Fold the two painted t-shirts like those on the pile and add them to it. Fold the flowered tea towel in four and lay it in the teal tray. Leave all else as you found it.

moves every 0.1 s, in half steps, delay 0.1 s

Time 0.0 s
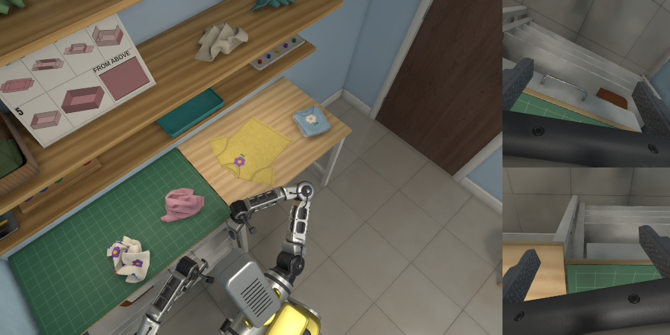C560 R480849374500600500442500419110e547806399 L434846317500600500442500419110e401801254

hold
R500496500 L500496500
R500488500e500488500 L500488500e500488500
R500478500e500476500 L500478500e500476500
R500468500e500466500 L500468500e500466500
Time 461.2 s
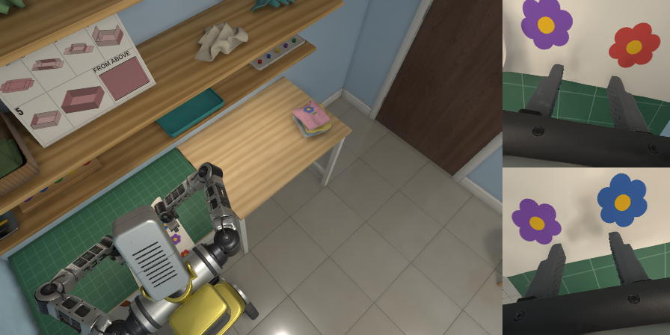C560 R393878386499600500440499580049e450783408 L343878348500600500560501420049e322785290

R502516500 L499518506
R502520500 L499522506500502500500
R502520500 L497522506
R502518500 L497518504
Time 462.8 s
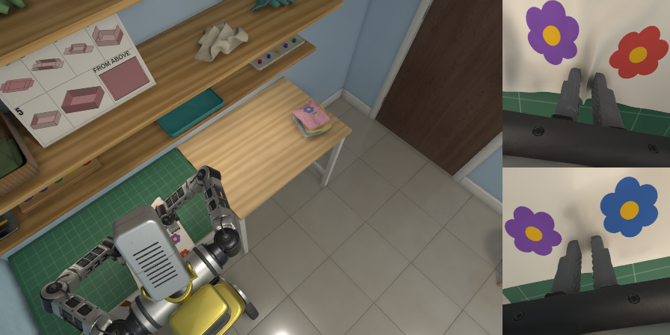C560 R393884385500600500440500580006e448788407 L342884349500600501559500419006e323789292

R494504497500500500495 L493506495500500502495
R493504495 L491506494
R493504495 L491506494
L493504495498498500500
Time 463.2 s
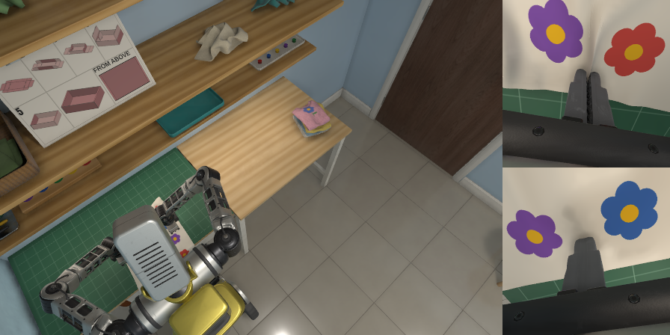C560 R392884385500600501440500580000e447788407 L341884349500600501559501419002e323789291

hold
R496502497
hold
hold
hold
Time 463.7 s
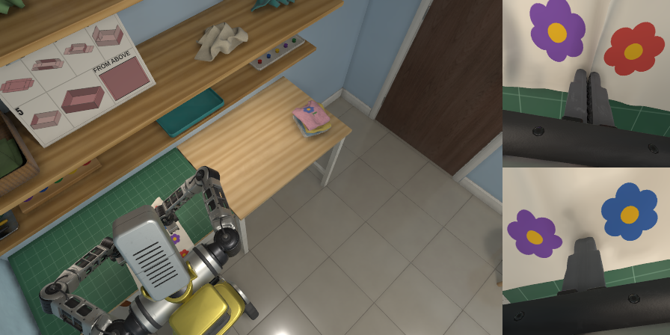C560 R392884385500600501440500580000e447788406 L341884348500600500560500420002e323789291

R498490500
R500480500500500502519
R502482502
R502492502498500500526
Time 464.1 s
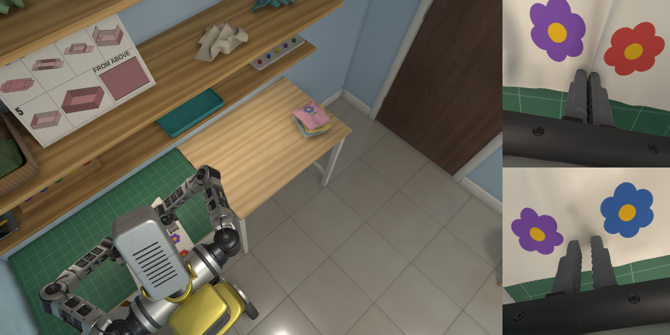C560 R392882385499600500440499580013e448787407 L341884348500600500560500420002e323789291

R502496502
R502498502500500500519
R502498502
hold
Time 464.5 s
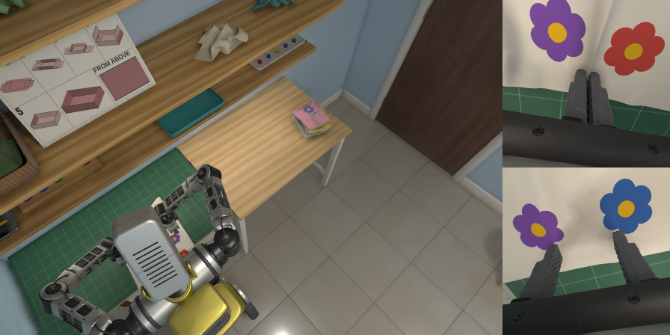C560 R393881385499600500440500580058e449786407 L341884348500600500560500420002e323789291

R500506500
R500514500
R500516500
R500514500
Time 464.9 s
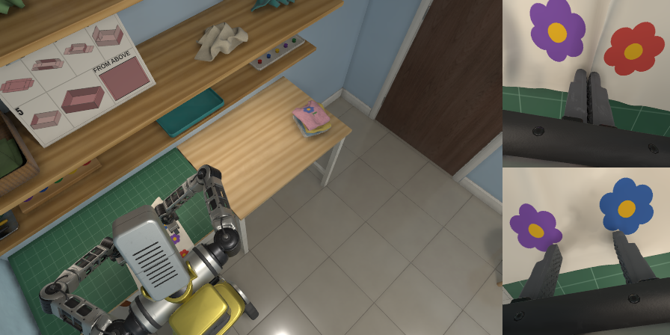C560 R393883386499600500440500580058e449787407 L341884348500600500560500420002e323789291

R500512500
R500512500500500500492
hold
R502506502500500500490
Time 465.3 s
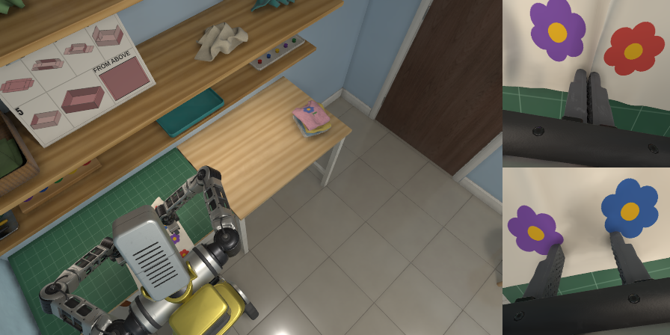C560 R393884385500600500440500580050e448788407 L341884348500600500560500420002e323789291

R501506504
R503506505502500500490
R505506507502500500490
R505506507500500500493
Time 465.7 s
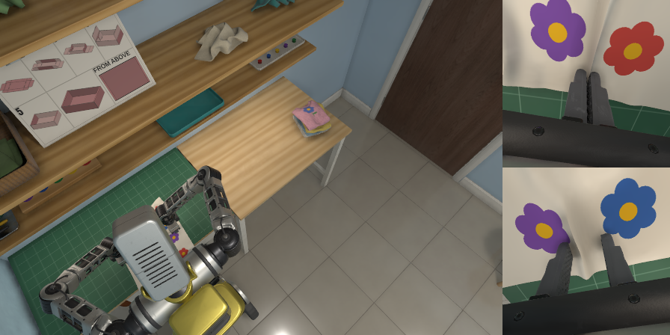C560 R393884385499600500440500580033e448788407 L341884348500600500560500420002e323789291

R505506507
R505506507502500498492
R507506507
R507506505500500500492
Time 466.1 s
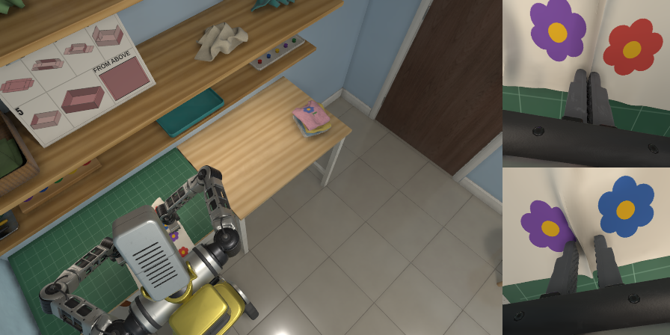C560 R393884386499600500440500580019e449788407 L341884348500600500560500420002e323789291

R507506507
R505506505500502498496
R507506507
R505506507502500498500
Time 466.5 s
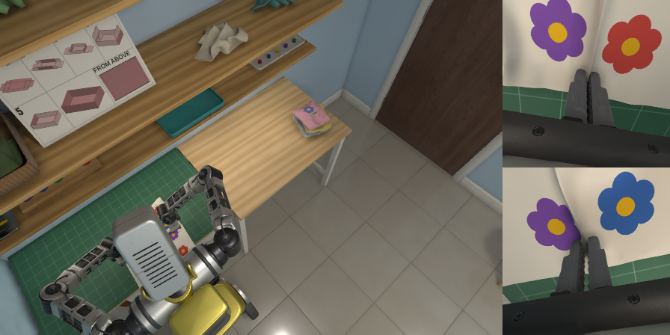C560 R394884386499600499440500580007e450788407 L341884348500600500560500420002e323789291

R507506507502500500495
hold
hold
R505504507
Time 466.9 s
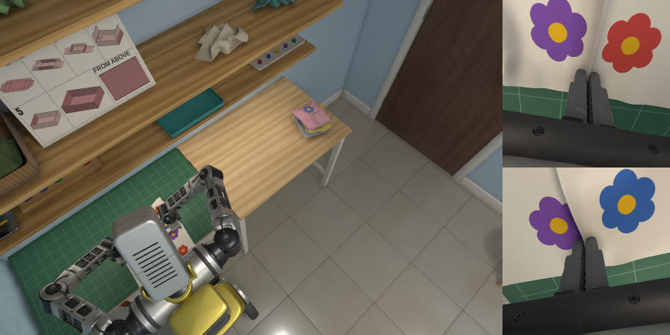C560 R394884386499600500440499580002e450788408 L341884348500600500560500420002e323789291

hold
hold
hold
hold
R501498504499500496500
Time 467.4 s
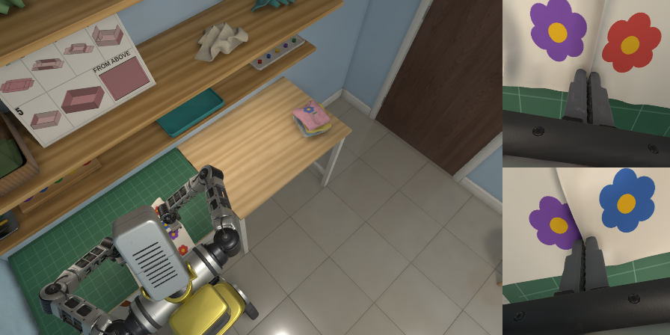C560 R394884387499600500440500580002e450788408 L341884348500600500560500420002e323789291

R500492502499500496510
R495492503498500498509
R493496507498500498510
R492498509498500498500
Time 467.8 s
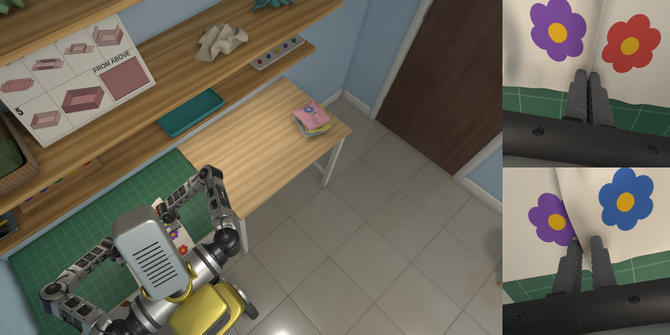C560 R394883387500600498440501580011e450787408 L341884348500600500560500420002e323789291

R492500509498500498520
R492500509
R492500509498500500500
R495504505498500500500
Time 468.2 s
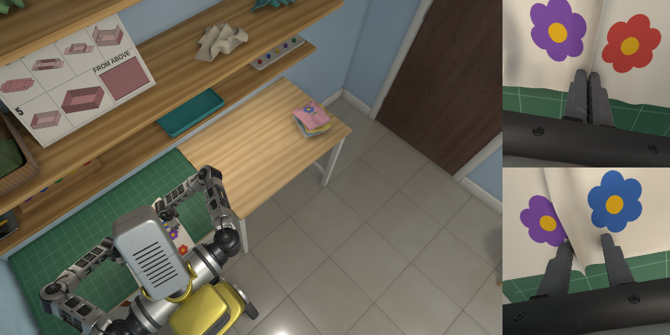C560 R393883389502600497440503580033e449788407 L341884348500600500560500420002e323789291

R500508502
R500510500
R500508500
R500506500
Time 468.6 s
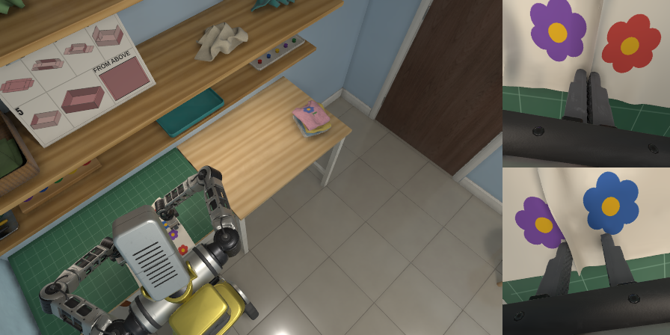C560 R392884390502600496440504580033e449789407 L341884348500600500560500420002e323789291

hold
hold
R500506498500500500492
R503506496500500500490
R505506495498500500493
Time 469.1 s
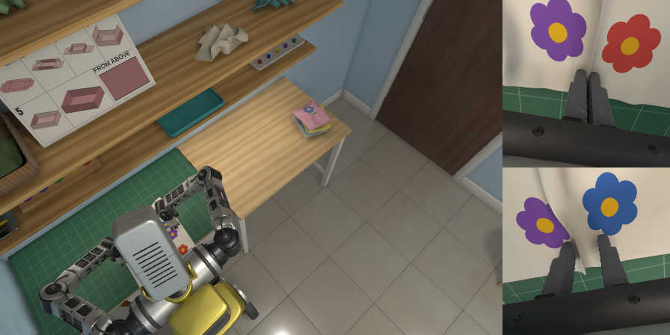C560 R392884390501600497440503580024e449789407 L341884348500600500560500420002e323789291

R507506493498500500490
R507506493
R510506491498500498496
R510506491
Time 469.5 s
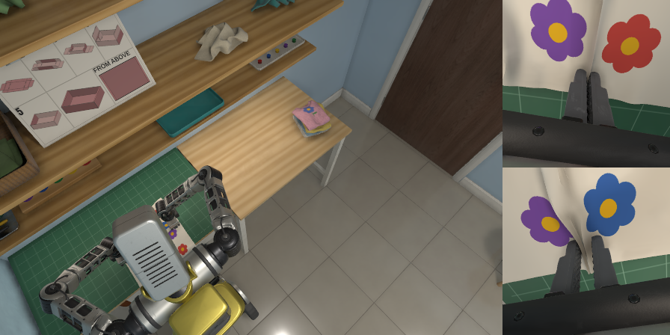C560 R392884389501600497440503580014e449789407 L341884348500600500560500420002e323789291

R510506491498500498496
Re498496500
R509506493500500498495
R510506491
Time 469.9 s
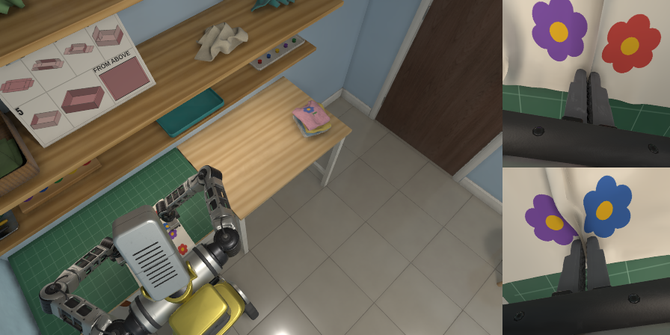C560 R393884388501600498440503580003e449788407 L341884348500600500560500420002e323789291

R510506491
hold
R507504497
hold
hold
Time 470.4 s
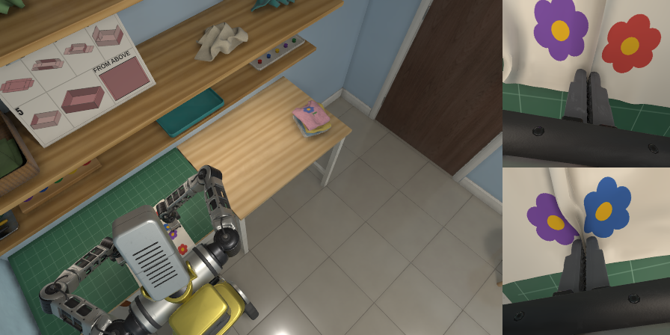C560 R394884387501600498440503580003e449787407 L341884348500600500560500420002e323789291

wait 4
R502486498500500500500 L498486498
R500470498502500502500 L498466498
R498460502504500503500 L500454500500502500500
R495458503504500503500 L500452500
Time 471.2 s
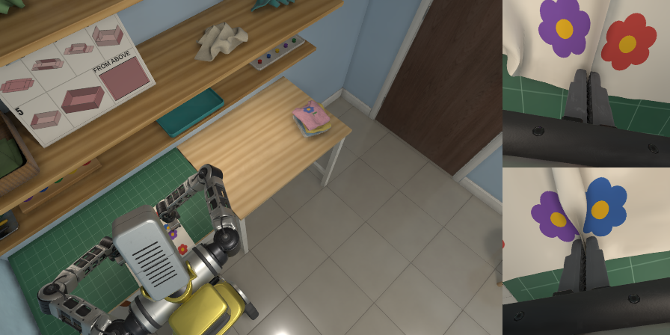C560 R394882387501600498440502580003e450786408 L341882348500600500560500420002e322787290

R493448505506500503500 L497444504504500503500e493460491
R493438507507500505500 L495432505505498505500
R492432509507498505500 L495426505507498505500
R490432509507498505500 L495426505507498505500
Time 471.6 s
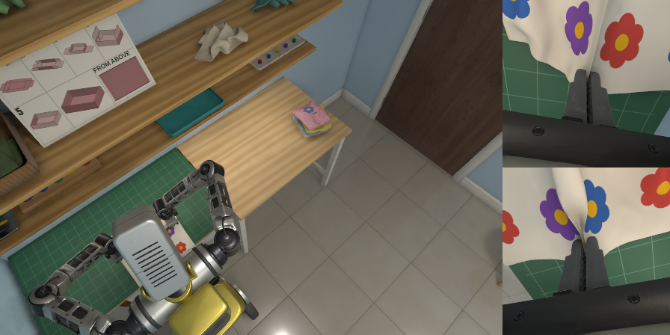C560 R393870388498600502440497580003e453779409 L340868349498600502559503420002e321779287

R490432509507498505500e514458500 L493426505507498505500
R490432511507498505500e512456498 L495426505507496505500
R485434516509494506500 L493432507507494507500
R478438523511492508500 L489438508509492510500
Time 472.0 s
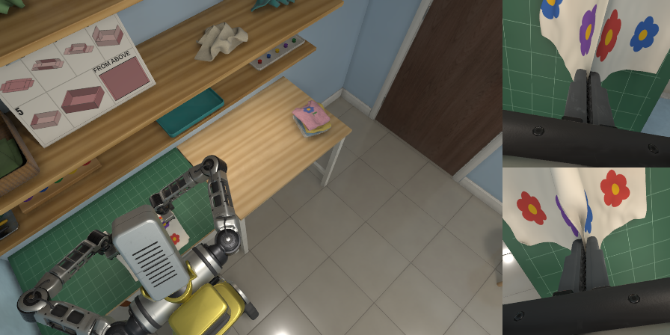C560 R391857390494600507440491579003e456770409 L339854350494600508561509421002e320770282

R473440526511492510500 L486440512511492510500
R473440526511490510500 L488440512511492508500
R475440528511490508500 L488440510511490508500
R473444528511492508500 L488444510509490510500
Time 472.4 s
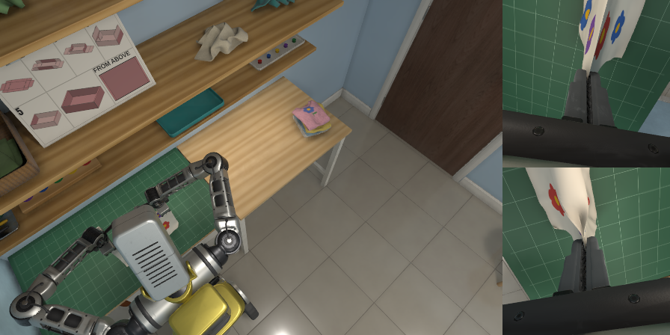C560 R386841395486598515435480573003e459764408 L336838352487598515564520426002e320763279

R471464528509490510500 L488462512509490510500e508474501
R471484528509490510500 L488484514509490510500
R471494530509490510500 L488496514509490510500
R469496529509490510500 L488498514509490508500
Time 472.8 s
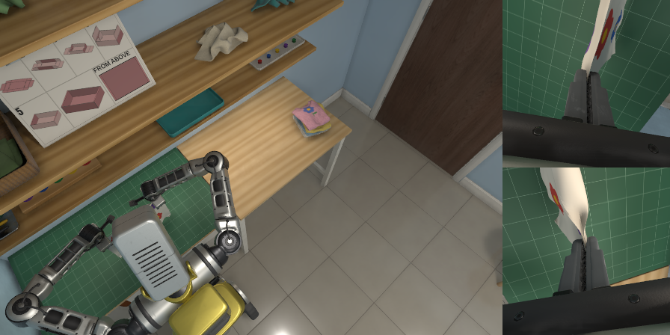C560 R380833402479596520432471567003e459761408 L334830355479596520568529433002e321758278

R469496527509490510500 L488496512509490508500
R469496527509490510500e492500499 L486496512507490509500
R469496527509488510500e492500499 L486496512507490509500
R471494528507490507500 L488496512507490509500
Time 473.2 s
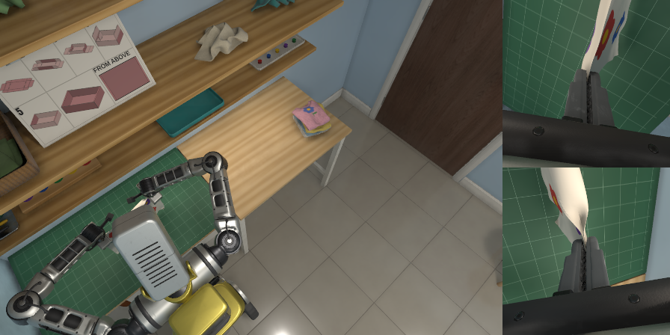C560 R373832408471593524429462560003e458762408 L331829357471593524571538440002e322758280

R483498516503494505500 L493496507505494505500
hold
hold
hold
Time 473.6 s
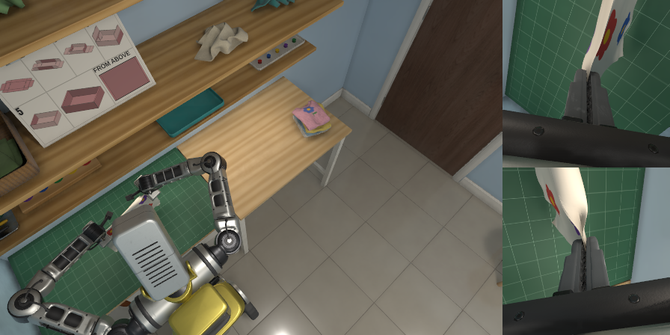C560 R369832411466591525428458555003e457763408 L329828359467591526572542445002e322757281

hold
hold
hold
hold
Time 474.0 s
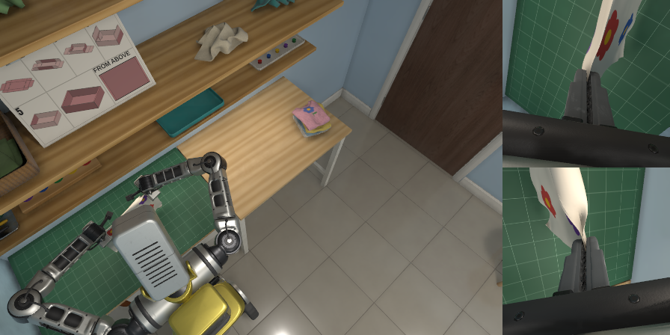C560 R369832411466591525428458555003e457763408 L329828359467591526572542445002e322757281

hold
hold
hold
hold
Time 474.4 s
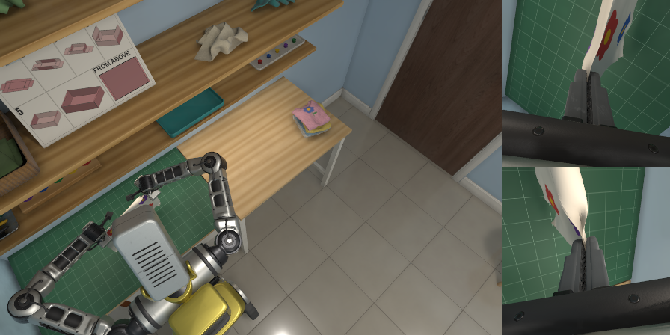C560 R369832411466591525428458555003e457763408 L329828359467591526572542445002e322757281

hold
hold
hold
hold
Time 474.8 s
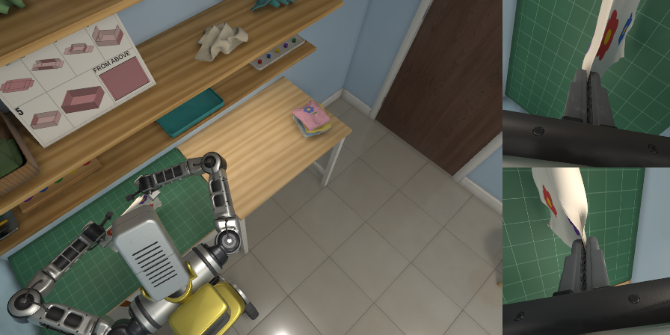C560 R369832411466591525428458555003e457763408 L329828359467591526572542445002e322757281

hold
hold
hold
hold
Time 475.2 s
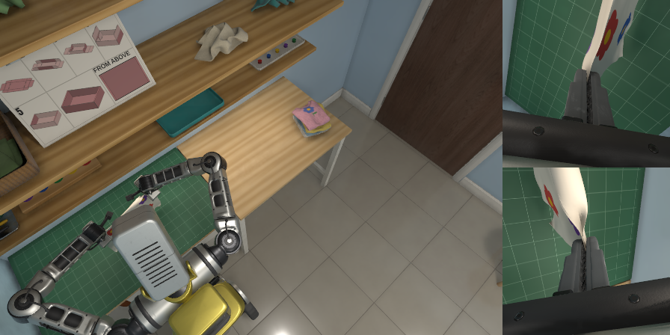C560 R369832411466591525428458555003e457763408 L329828359467591526572542445002e322757281

hold
hold
hold
hold
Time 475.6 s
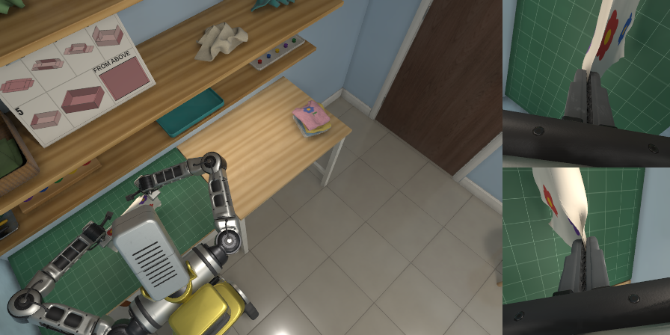C560 R369832411466591525428458555003e457763408 L329828359467591526572542445002e322757281

hold
hold
hold
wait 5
R502512500 L502514500
